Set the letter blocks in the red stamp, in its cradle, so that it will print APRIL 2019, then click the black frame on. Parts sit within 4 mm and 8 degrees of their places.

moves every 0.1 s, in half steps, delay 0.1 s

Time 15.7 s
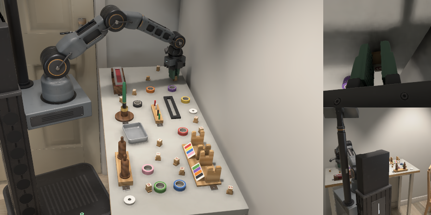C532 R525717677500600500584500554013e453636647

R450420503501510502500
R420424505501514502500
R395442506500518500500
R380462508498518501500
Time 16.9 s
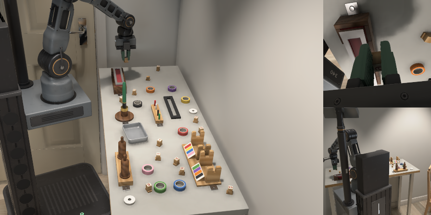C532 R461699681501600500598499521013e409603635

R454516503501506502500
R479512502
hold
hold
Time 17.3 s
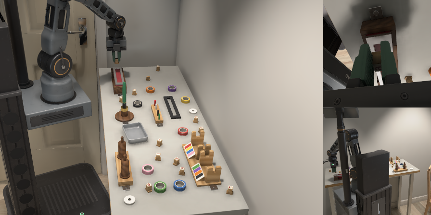C532 R452701681500600501598500518013e404602632

hold
R504510494
R507520487
R507526487
R505524493
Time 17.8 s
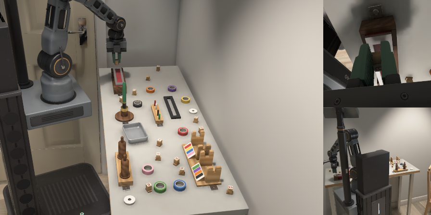C532 R453703680500600501598500518013e405602633

R503520496
R500514500
R498510501
R498510501
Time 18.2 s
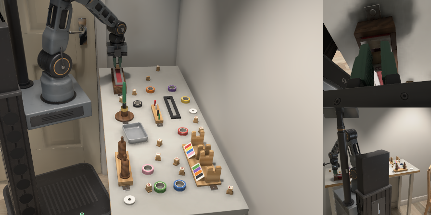C532 R454707679500600501598500518013e407603634

R501510502
R501508502
hold
hold
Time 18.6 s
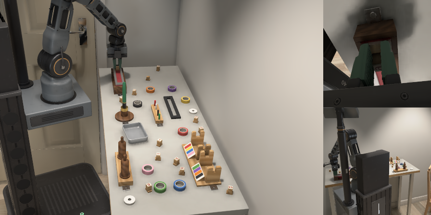C532 R454709679500600501598500518013e408603635

R500500500500500500512
hold
hold
hold
hold
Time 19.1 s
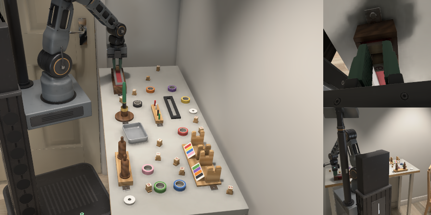C532 R454710679500600500598500518022e408603636

hold
R500496500
R500480500
R504462494
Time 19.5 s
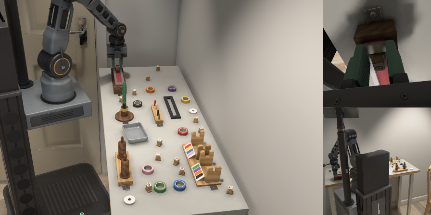C532 R454709679500600500598500518025e408603635

R522464460
R544476424500502500512
R558490398498506501500
R562498389498514501500
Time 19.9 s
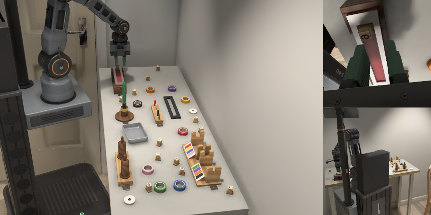C532 R460702669500600501599500517025e405602630

R565504386500522500500
R563512387500528500500
R558528398497530499500
R548544415497526499500
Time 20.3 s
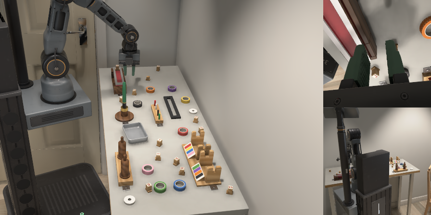C532 R472704646500600501600500501025e408602626

R530550444497518499500
R514544475497510499500
R504528494
R501512497500502500500
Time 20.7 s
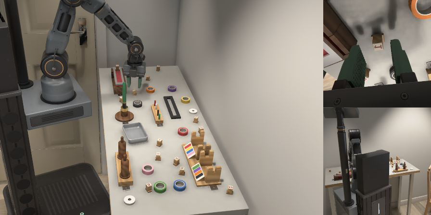C532 R478713636500600500599500489037e417604625

hold
hold
R501514511500500500488
R503528519
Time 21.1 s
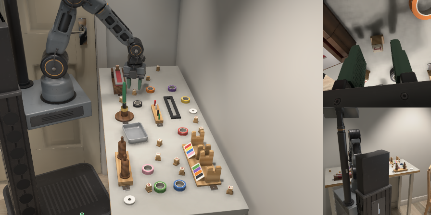C532 R478714636500600500599500489037e418605625

R502534517
R501528506
R498516501
hold
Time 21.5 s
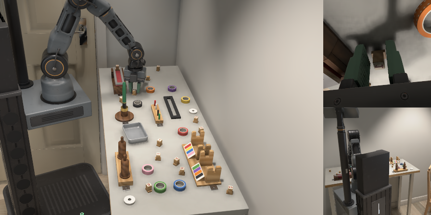C532 R478720639500600500599500489025e423607627

hold
R500500500500500500474
hold
hold
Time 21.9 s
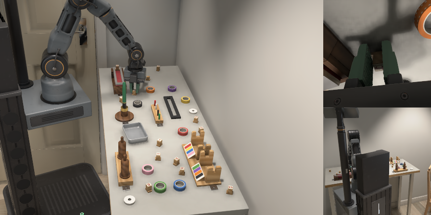C532 R478720639500600500599500489014e424607627

hold
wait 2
R500480500500512500500
R500460500500528500500
R501446502499548498500
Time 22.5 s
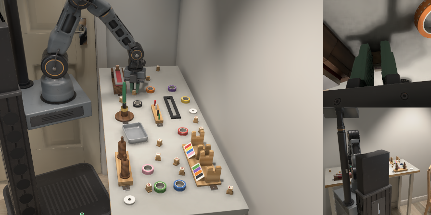C532 R478719639500600500599500486013e423607627

R499444503500564500500
R497446504500572500500
R497450504500574500500
R496454506500572500500
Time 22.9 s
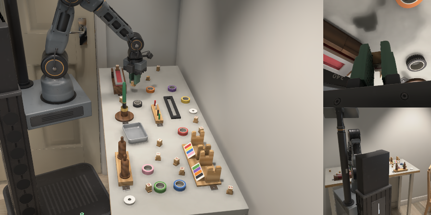C532 R478708639500600500584500446013e414604626

R494458510500572500500
R487472518500568500500
R481488525501566502500
R479498529501564502500
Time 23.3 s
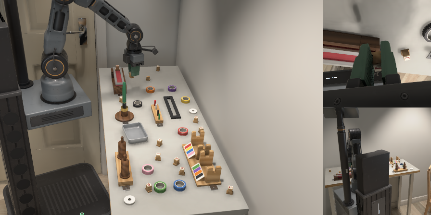C532 R476699641501600500546499411013e408602625

R478500527500564500500
R476500528500564500500
R477500530500564500500
R479500529500562500500
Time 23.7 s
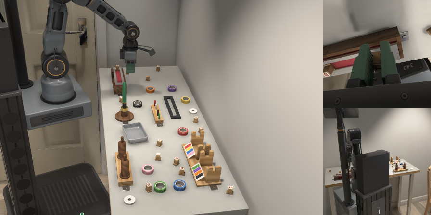C532 R472699647500600500501500400013e405602625

R479500529500562500500
R477500530502564499500
R477500530502562499500
R477500530500562500500
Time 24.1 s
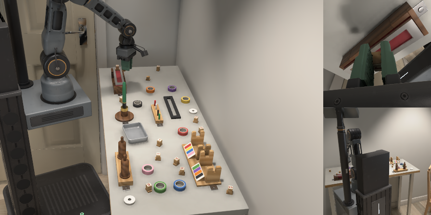C532 R467699654500600499457500410013e403601625

R477500530500562500500
R475502531500560500500
R474502533500560500500
R475502535500560500500
